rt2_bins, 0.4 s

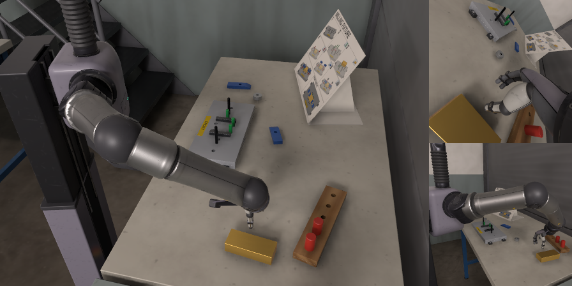R 468 -289 932, 0 1 -100, 28 96 1, 47, tips 12 9 105, 21 69 107, 5 67 106, -8 34 54. Base. Camera 386 -980 1700, -1 79 -61, 100 -2 -4

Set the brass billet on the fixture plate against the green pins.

0 123 90 133 131 129 108 54 128 128 128 127 128 128 128 131 128 128 128 128 128 128 128
